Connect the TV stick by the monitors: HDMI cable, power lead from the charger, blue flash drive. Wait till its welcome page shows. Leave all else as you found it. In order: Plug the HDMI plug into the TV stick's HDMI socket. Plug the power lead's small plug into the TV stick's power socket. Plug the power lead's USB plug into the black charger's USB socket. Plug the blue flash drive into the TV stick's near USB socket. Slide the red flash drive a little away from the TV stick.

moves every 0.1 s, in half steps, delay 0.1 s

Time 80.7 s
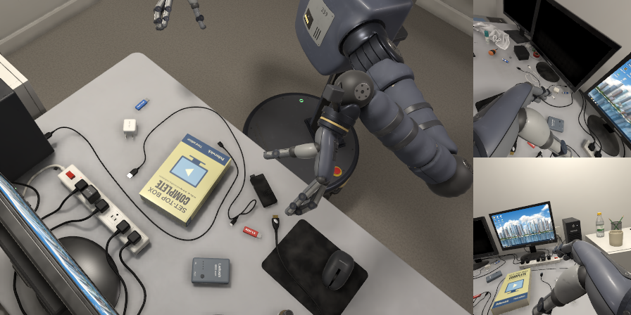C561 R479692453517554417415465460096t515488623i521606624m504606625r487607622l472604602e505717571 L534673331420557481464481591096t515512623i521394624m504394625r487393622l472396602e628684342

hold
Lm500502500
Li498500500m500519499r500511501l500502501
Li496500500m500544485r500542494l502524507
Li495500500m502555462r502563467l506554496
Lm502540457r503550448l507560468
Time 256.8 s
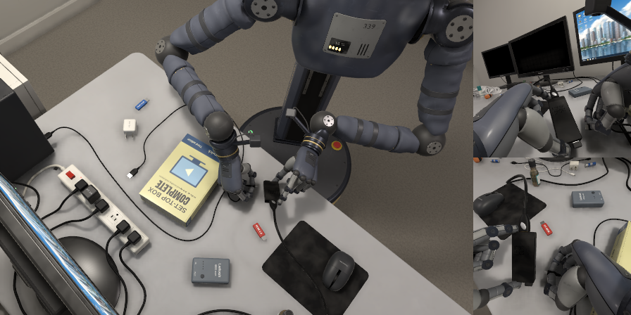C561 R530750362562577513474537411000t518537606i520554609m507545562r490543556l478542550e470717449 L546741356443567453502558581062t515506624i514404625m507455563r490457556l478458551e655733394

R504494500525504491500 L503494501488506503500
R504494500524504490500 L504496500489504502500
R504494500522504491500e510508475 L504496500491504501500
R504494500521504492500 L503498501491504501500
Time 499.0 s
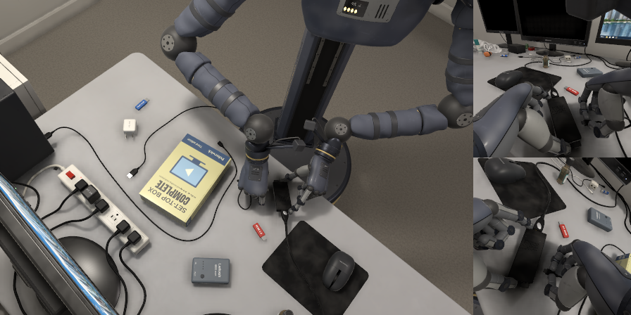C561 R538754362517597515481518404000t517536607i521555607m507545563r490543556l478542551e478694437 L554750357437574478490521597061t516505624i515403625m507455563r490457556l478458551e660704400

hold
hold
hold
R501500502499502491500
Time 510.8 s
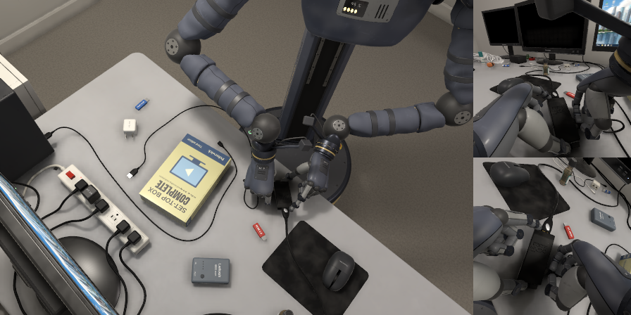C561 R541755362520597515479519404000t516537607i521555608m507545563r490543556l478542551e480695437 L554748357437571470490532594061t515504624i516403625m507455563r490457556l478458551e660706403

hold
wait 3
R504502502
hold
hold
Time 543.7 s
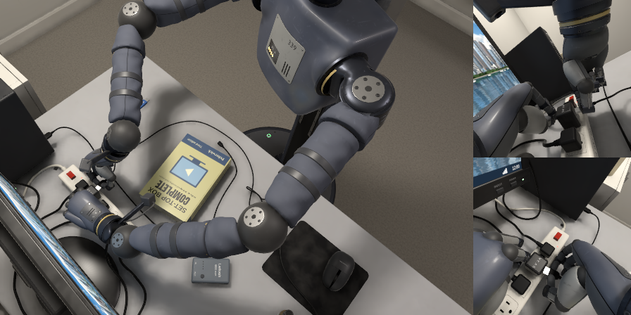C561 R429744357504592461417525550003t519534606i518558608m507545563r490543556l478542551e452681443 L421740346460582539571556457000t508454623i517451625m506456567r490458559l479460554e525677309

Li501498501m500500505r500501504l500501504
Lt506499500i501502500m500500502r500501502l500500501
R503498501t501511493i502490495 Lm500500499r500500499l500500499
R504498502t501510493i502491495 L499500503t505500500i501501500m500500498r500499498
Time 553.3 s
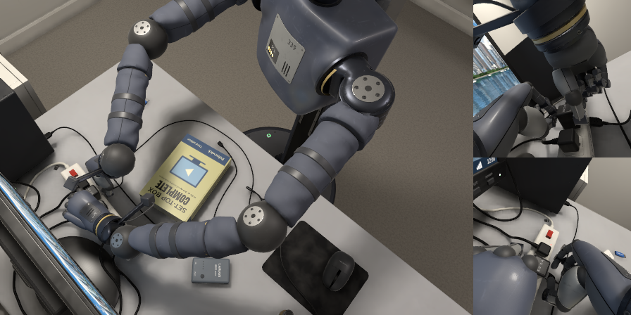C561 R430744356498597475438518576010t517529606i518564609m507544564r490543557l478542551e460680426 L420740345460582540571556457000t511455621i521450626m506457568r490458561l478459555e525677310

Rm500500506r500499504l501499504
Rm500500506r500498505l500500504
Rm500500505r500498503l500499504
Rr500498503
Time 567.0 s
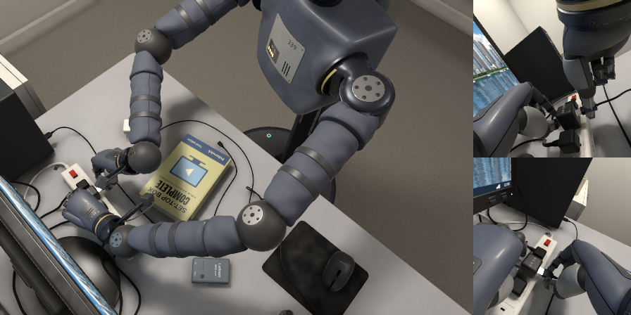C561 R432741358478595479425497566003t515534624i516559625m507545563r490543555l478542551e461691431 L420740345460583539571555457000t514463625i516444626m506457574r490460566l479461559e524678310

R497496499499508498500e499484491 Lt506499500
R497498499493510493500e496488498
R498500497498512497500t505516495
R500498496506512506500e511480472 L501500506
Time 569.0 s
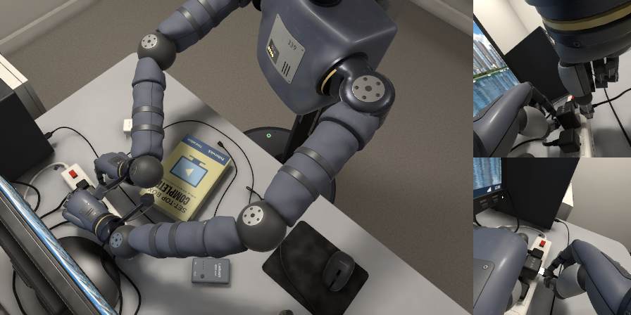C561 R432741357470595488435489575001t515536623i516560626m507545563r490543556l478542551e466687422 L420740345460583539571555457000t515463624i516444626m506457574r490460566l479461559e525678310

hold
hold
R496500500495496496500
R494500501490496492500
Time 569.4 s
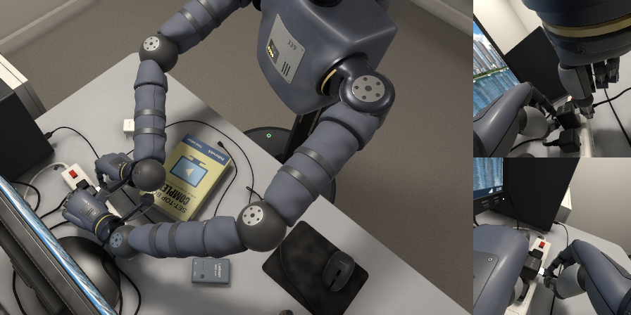C561 R432741357470595488434488575001t515536623i516560626m507545563r490543556l478542551e465687423 L420740345460583539571555457000t515463624i516444626m506457574r490460566l479461559e525678310

R496498500489502490500
R497498499490508492500
R496500500490502492500
R494500501489494490500
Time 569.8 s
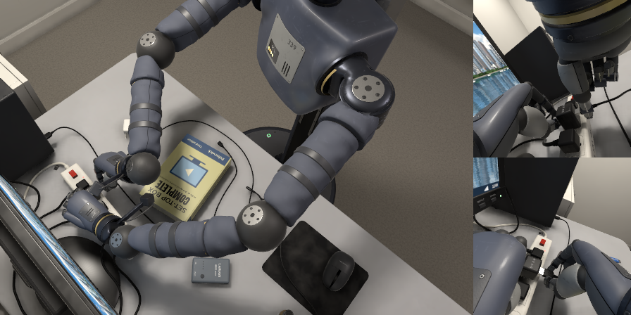C561 R432741357476595482435498576001t514536623i516560626m507545563r490543556l478542551e463688426 L420740345460583539571555457000t515463624i516444626m506457574r490460566l479461559e525678310

R494500501489498490500e484492520
R496500500490506492500
R497498499491504494500e489488509
R496498500491498494500
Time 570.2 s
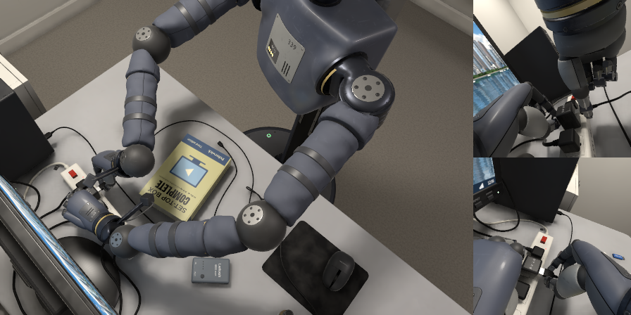C561 R432741357482595476436508576001t514536623i516560626m507545563r490543556l478542551e460686429 L420740345460583539571555457000t515462624i516444626m506457574r490460566l479461559e525678310

R496498500
hold
R497500499499500498500t509530486i507467482
hold
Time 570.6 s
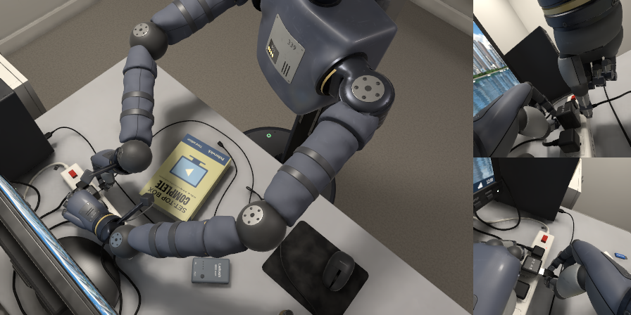C561 R431741357484595473435510575001t514536623i516560626m507545563r490543556l478542551e459686430 L420740345460583539571555457000t515462624i516444626m506457574r490460566l479461559e525678310

hold
R497498499504492507500i507468483
R497498502510486512500 Lt506500500
R498498501514490515500
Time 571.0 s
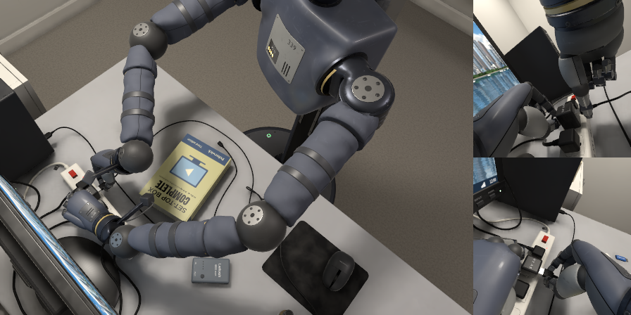C561 R431741358482595476431506572002t515536624i516559625m507545563r490543556l478542551e459686430 L420740345460583539571555457000t515462624i516444626m506457574r490460566l479461559e525678310

R497498499514498515500
R496498500503502505500e503488489
R494498501495504496500e495494508
R496498500497506499500
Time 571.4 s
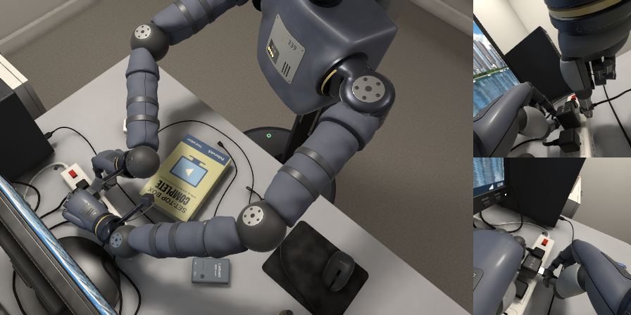C561 R431741358479596479431500572002t516535624i516559625m507545563r490543556l478542551e460684429 L420740345460583539571555457000t515462624i516444626m506457574r490460566l479461559e524678310

R498498497504508507500
R500498496502510503500 Lt506500500
R498498497496510498500
R496498498496504498500
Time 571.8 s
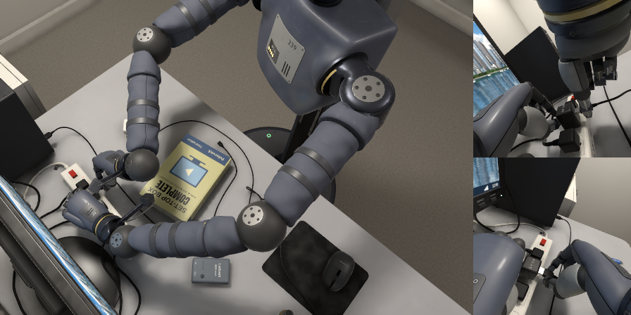C561 R431741358477595481435499576002t515536624i516559625m507545563r490543556l478542551e462685426 L420740345460583539571555457000t515462624i516444626m506457574r490460566l479461559e524678310

R496498498500498500500
hold
Lt506500500
hold
hold
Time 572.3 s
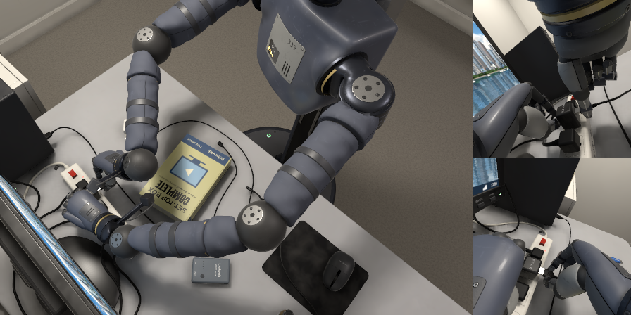C561 R431741358477596482435499576002t515536624i516559625m507545563r490543556l478542551e462685426 L420740345460583539571555457000t515463624i516444626m506457574r490460566l479461559e524678310

R497498499499498503500 L501500506
R499500503499494503500
R500500504498486501500 L500500504
R500500507500480500500
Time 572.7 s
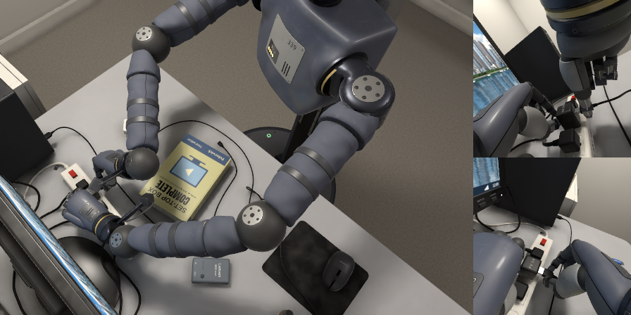C561 R432741358477595480431499572002t517535624i516559625m507545563r490543556l478542551e460685428 L420740345460583539571555457000t515463624i516444626m506457574r490460566l479461559e524678310

R498500508500480500500
R499500506500482500500t503531486 L500500504
R498500504500488500500
hold
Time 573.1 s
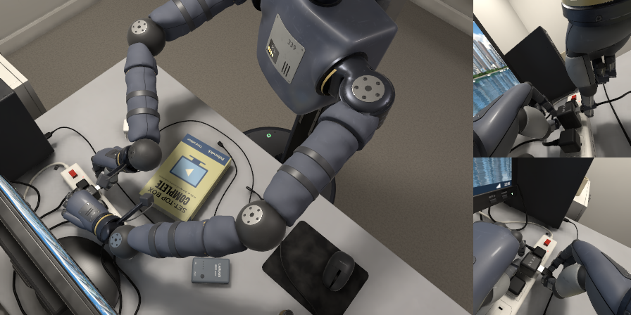C561 R432741359480595478423499563002t520535624i516559625m507545563r490543556l478542551e458685432 L420740345460583539571555457000t517463624i516444626m506457574r490460566l479461559e524678310

hold
Lt504500501
Rt500528487i506470485 Lt503500501
R501498502t499525490i505473488
R504500502t499522491i505476489
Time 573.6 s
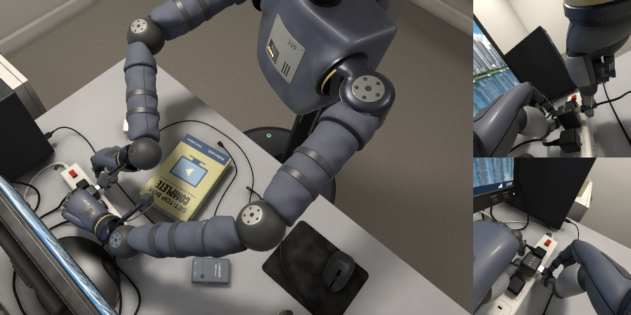C561 R431741359480595477422499562002t519535624i516559625m507545563r490543556l478542551e457685433 L420740345460583539571555457000t516463625i516444626m506457574r490460566l479461559e524678310

R505500504t499520492i504477490
R505500504t499519493i504478491 Lt502500500
Rt499518494i504479492
Rt501517494 Lt502500499
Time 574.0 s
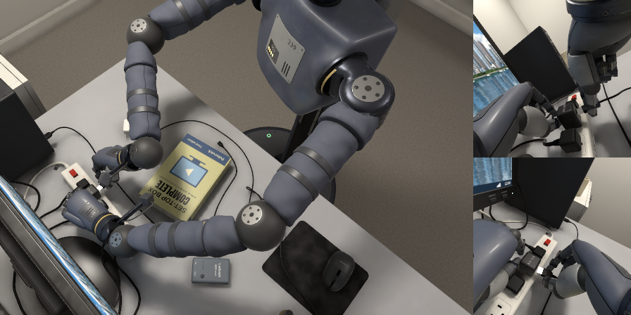C561 R432741360480595477422499563002t515534624i520559626m507545563r490543556l478542551e457685434 L420740346460583540571555457000t516463625i516444626m506457574r490460566l479461559e524678310

Ri499481491 Lt501500499
Rt506517495i497482492
Rt507517494
Rt507517494i501483493
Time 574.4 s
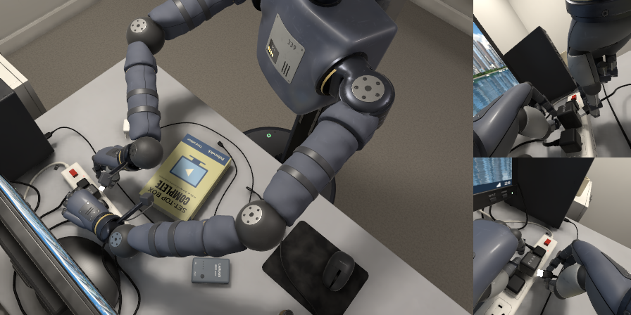C561 R432741360480595477422499563003t516533625i517558625m507545563r490543556l478542551e457685434 L420740346460583540571555457000t516463624i516444626m506457574r490460566l479461559e524678310

Rt504518494i502484494 Lt501500500
Lt500500501
Rt501518494
R500498500501498497500t500518494
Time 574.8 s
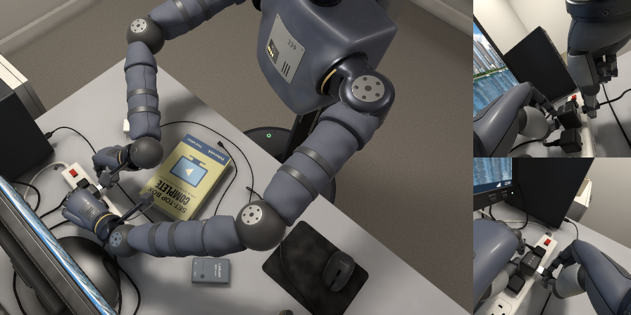C561 R432741360480595477422499563003t518533625i516558625m507545563r490543556l478542551e457685434 L420740346460583540571555457000t516463625i516444626m506457574r490460566l479461559e524678310

R497498502503490493500e492490510
R493498504505480490500 Lt500500499
R493498504505476490500
R494498501505480492500
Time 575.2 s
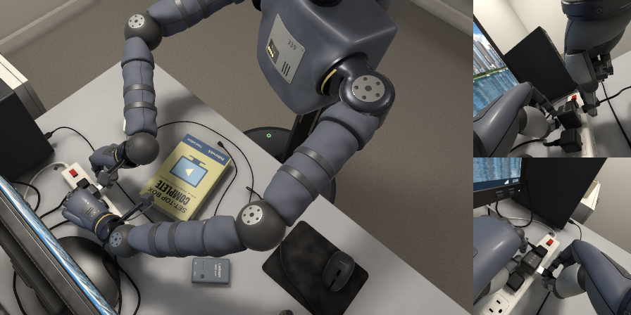C561 R432741360489597479415502552003t517534624i516559625m507545563r490543556l478542551e455683437 L420740346460583540571555457000t516463624i516444626m506457574r490460566l479461559e524678310

R496498498503490498500 Lt499500500
R496498498
hold
R499500498500500500500
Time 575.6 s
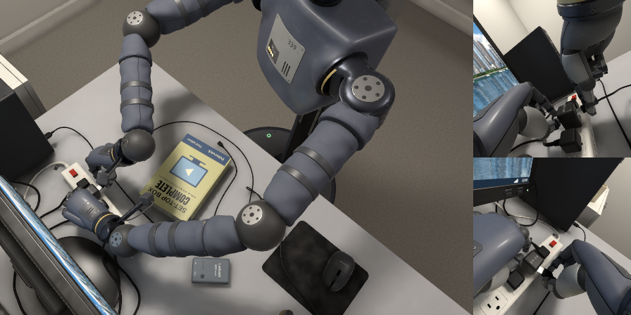C561 R431741360491598480413502549003t517534624i516559625m507545563r490543556l478542551e455683437 L420740346460583540571555457000t515463624i516444626m506457574r490460566l479461559e524678310

R499500498
R499500498
hold
hold
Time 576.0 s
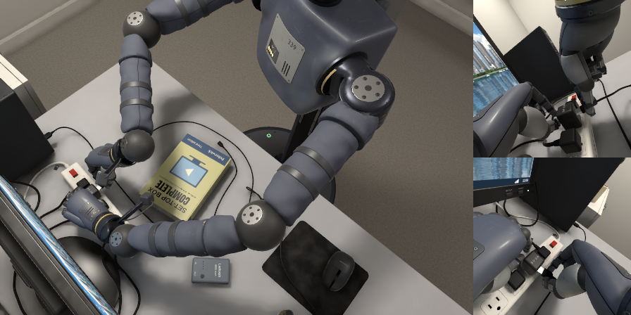C561 R431741359491598480413502548003t517534624i516559625m507545563r490543556l478542551e455683437 L420740346460583540571555457000t515463624i516444626m506457574r490460566l479461559e524678310

R497500499502500503500t500517494
R497500499503502505500
R498500501499504498500
R498500501496504493500
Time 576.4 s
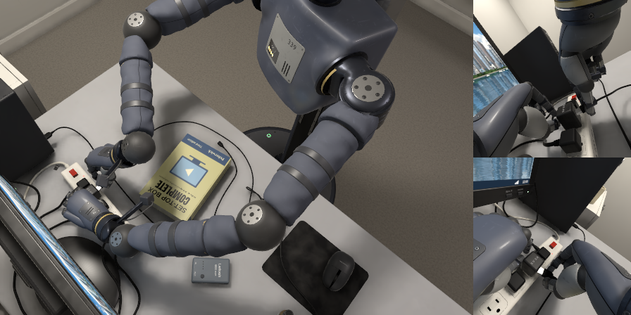C561 R430741359490598480413501550003t516534624i516559625m507545563r490543556l478542551e455683436 L420740346460583540571555457000t515463624i516444626m506457574r490460566l479461559e524678310

R500500500499506498500 L501500502
R502500499503508505500
R502500496501510502500
R501500497497512495500 Lt501500500
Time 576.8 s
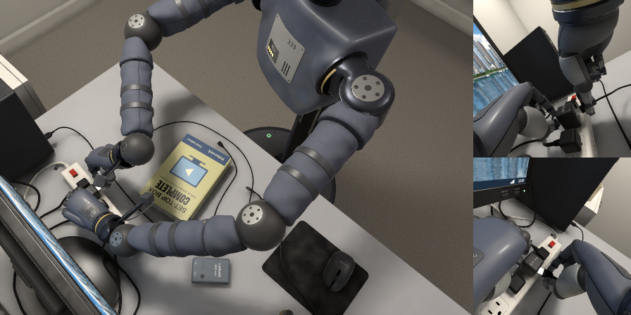C561 R430741359489598481416501555003t515534624i516559626m507545563r490543556l478542551e456683434 L420740346460583540571555457000t514463624i516444626m506457574r490460566l479461559e524678310

R501500497499512498500
R501500497502510503500
R501500494501508502500e507494484
R500500496499508498500
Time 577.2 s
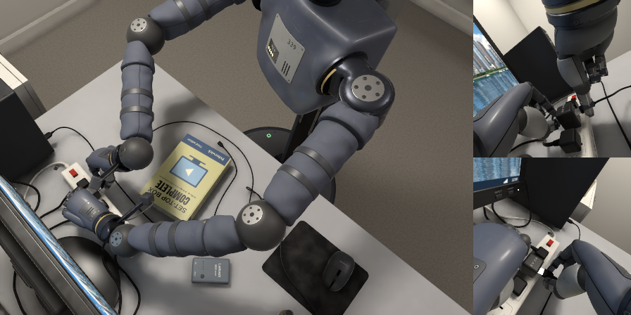C561 R430741359488598482421502561003t515534624i516559626m507545563r490543556l478542551e458683431 L420740346460583540571555457000t514463624i516444626m506457574r490460566l479461559e524678310

Lt502500501
hold
L501500502
Rt504517495
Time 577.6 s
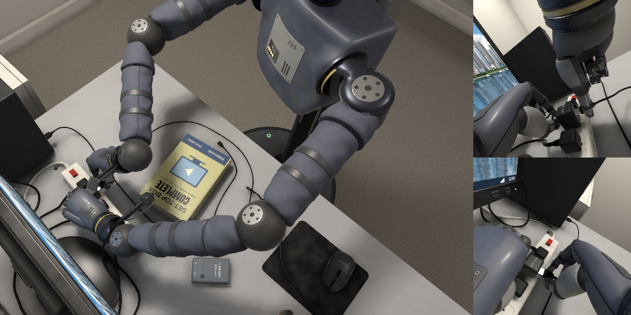C561 R431741359488598482422502563003t514534624i516559626m507545563r490543556l478542551e458683431 L420740346460583539571555457000t514463625i516444626m506457574r490460566l479461559e524678310

Lt503499500
R500500500
Lt503499499
R501500502 L500500500
Lt503499499
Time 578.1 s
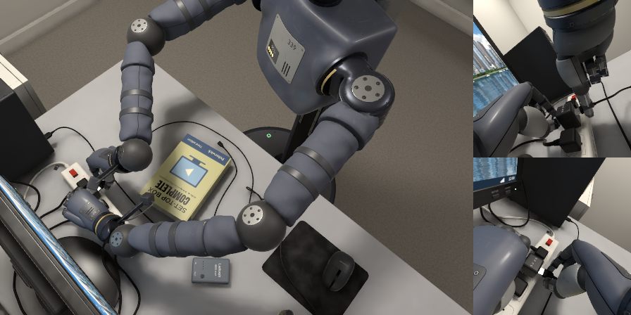C561 R431741359488598481422503563003t515534625i516559626m507545563r490543556l478542551e458683431 L420740346460583540571555457000t515462624i516444626m506457574r490460566l479461559e524678310

hold
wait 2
R499500503
Lt502500501
R499500503
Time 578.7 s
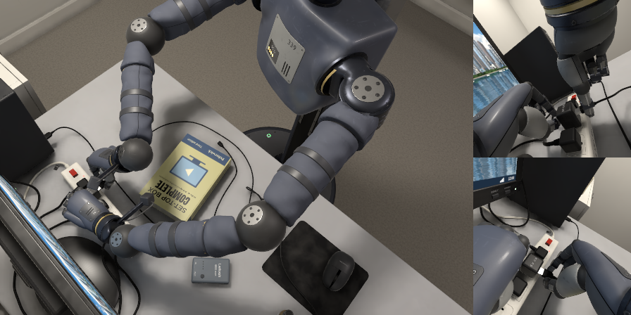C561 R431741359488598481422503563003t516534625i516559626m507545563r490543556l478542551e458683432 L420740346460583540571555457000t515462624i516444626m506457574r490460566l479461559e524678310

hold
Lt502500500
hold
hold
R500500500504500507500
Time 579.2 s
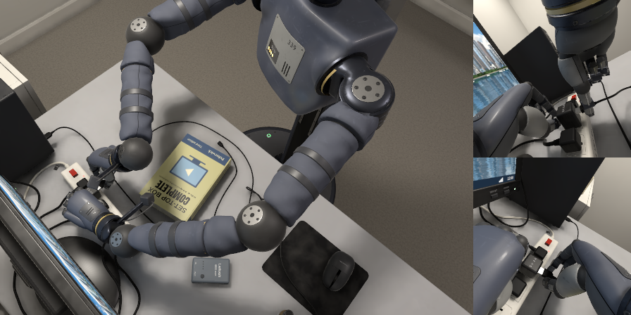C561 R431741359488598481422503563003t516534625i516559626m507545563r490543556l478542551e458683432 L420740346460583540571555457000t515462625i516444626m506457574r490460566l479461559e524678310

R502502499508500509500
R501500497506500506500
R499500498
R499500498502502503500
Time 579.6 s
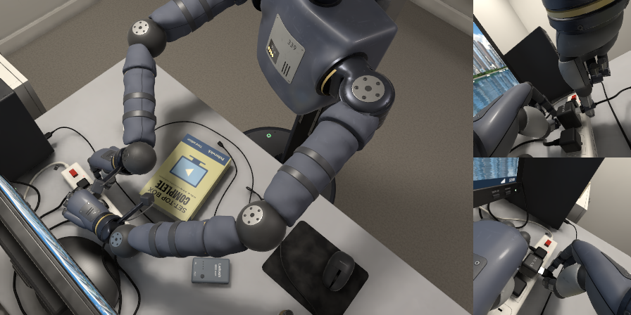C561 R431741359484598485422497563003t516534625i516559626m507545563r490543556l478542551e459683430 L420740346460583540571555457000t516463625i516444626m506457574r490460566l479461559e524678310

R500500496503504505500
R500500496500504500500 L501500502
R496498498494502494500 Lt501500500
hold
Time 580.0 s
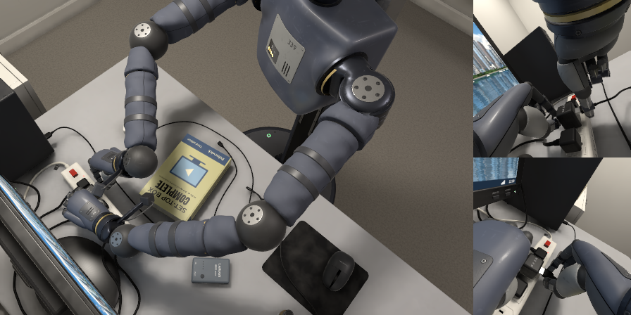C561 R431741359482598487424495564003t515534625i516559626m507545563r490543556l478542551e460683428 L420740346460583540571555457000t515463625i516444626m506457574r490460566l479461559e524678310

R497500499
hold
hold
R499500498497504495500
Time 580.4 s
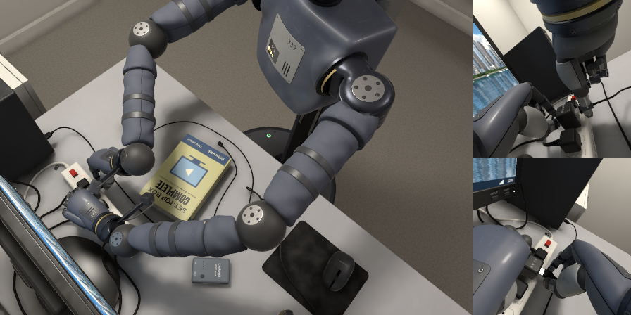C561 R430741359484598485424498565003t515534625i516559626m507545563r490543556l478542551e459683429 L420740346460583539571555457000t514463625i516444626m506457574r490460566l479461559e524678310

R501500497494508494500 Lt503500499
R502500496501512502500
R504500495507512507500t505517494
R501500494501510502500
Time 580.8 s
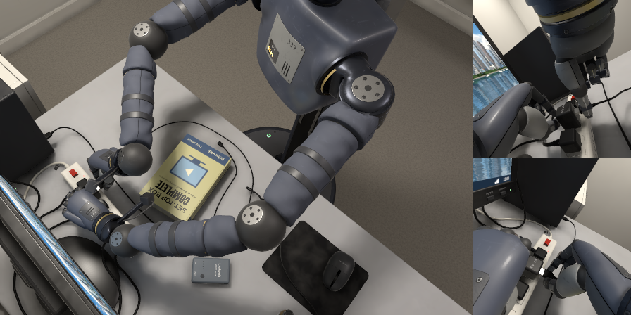C561 R430741358485598484427499569003t515534625i516559626m507545563r490543556l478542551e460683428 L420740346460583539571555457000t514463624i516444626m506457574r490460566l479461559e524678310

R501500497494506494500
R499500498499500498500 Lt503500501
R499500498506496506500 L502498503
R499498498502498503500
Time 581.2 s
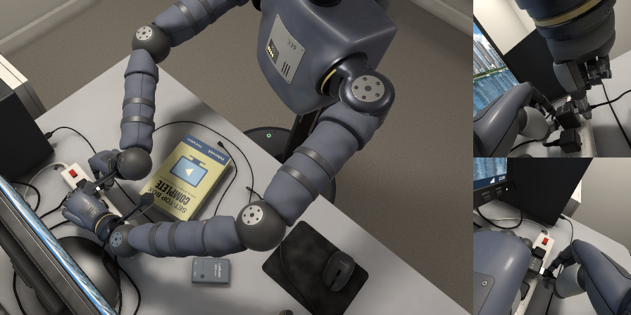C561 R431741358483598486430498571003t516534625i516559626m507545563r490543556l478542551e462684425 L420740346460583539571555457000t514463624i516444626m506457574r490460566l479461559e525678310

R496498498495500496500 L502500503
Lt504499501
R497500499
Lt505499500
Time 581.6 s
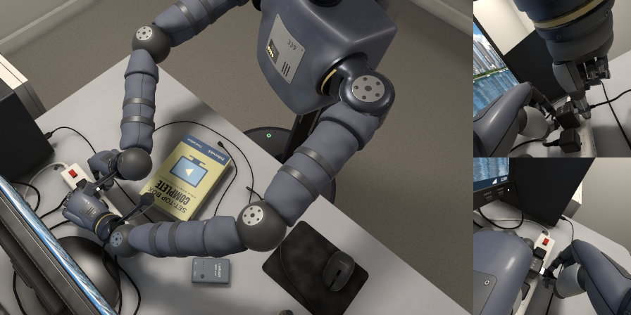C561 R430741358484598485430500571003t516534624i516559626m507545563r490543556l478542551e462684426 L420740346460583539571555457000t514463625i516444626m506457574r490460566l479461559e525678310

hold
Lt506499499
hold
R497500499496498498500
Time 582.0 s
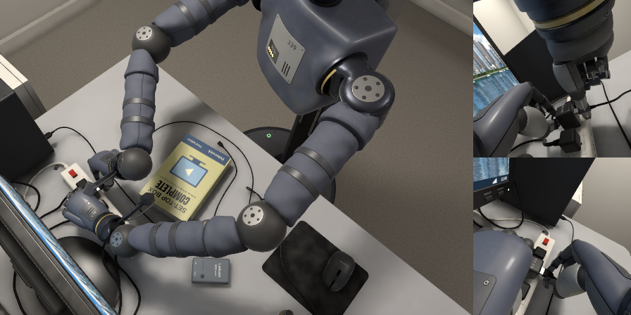C561 R431741358484598485430500571003t516534624i516559626m507545563r490543556l478542551e462684426 L420740346460583539571555457000t514463624i516444626m506457574r490460566l479461559e525678310

R497500499496494498500 L503500505
R497498499500490500500
R496498498503490505500 Lt506500500
R496498498499498503500 L504500507
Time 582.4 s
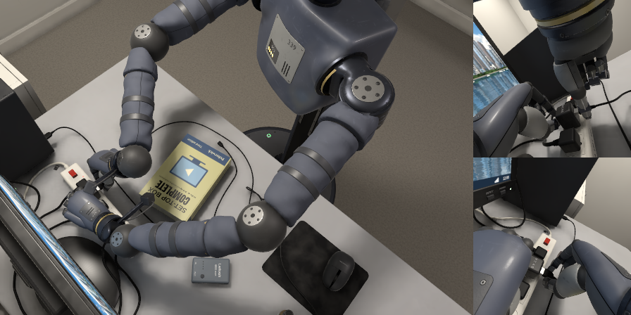C561 R430741358486598484426500567003t516534624i516559626m507545563r490543556l478542551e460684428 L420740346460583539571555457000t514462624i516444626m506457574r490460566l479461559e525678310

R498498497495504496500
R495498496
R495500496500498500500e500492500 Lt507500501
R498498497501496502500 L504500507
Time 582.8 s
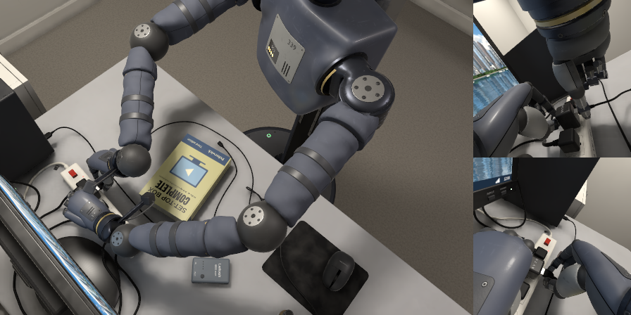C561 R430741358487598483427502568003t515534624i516559626m507545563r490543556l478542551e460683428 L420740346459583539571555457000t514463624i516444626m506457574r490460566l479461559e525678310

hold
hold
Lt508500500
Rt505520493i504480492
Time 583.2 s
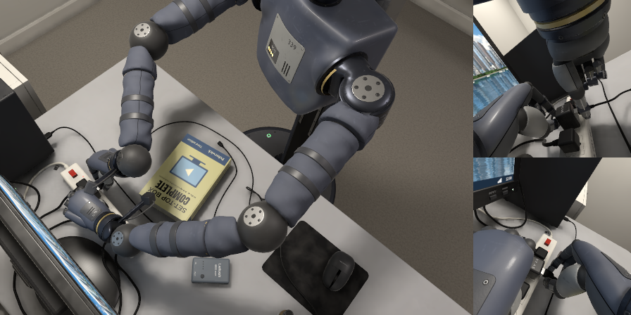C561 R430741358486598484426501567003t515534624i516559626m507545563r490543556l478542551e460683428 L421740346459583539571555457000t514463625i516444626m506457574r490460566l479461559e525678309

R497498495499500503500t505524491i504476489
R497496495t505524490i504475488 Lt509500500
R499494494497496499500i502474487
R499494494496496498500t507523491i503474488
